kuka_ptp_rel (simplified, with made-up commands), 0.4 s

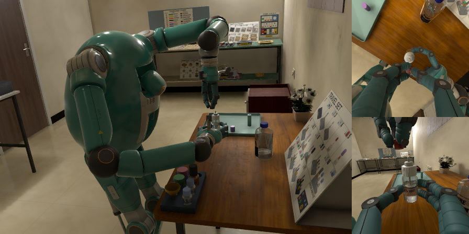R joints 31 42 -39 98 134 -46 -1, 393 -9 138, 1 100 -6, 100 -1 -1, 24, tips 0 -21 145, 12 20 146, -12 21 146. L joints 106 37 -79 106 98 -84 -143, 383 -12 231, 1 0 -100, 59 -80 1, 1, tips 0 10 145, 12 -8 146, -12 -9 146. Torso joints 472. Base. Camera 627 -1092 587, -32 88 -34, 95 31 -8

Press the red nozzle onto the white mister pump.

R: GRIP(9.7)
L: PTP_REL {A1 -1.74, A2 1.52, A3 0.22, A4 -1.51, A5 0.16, A6 0.54, A7 -3.52}
L: GRIP(0.0)
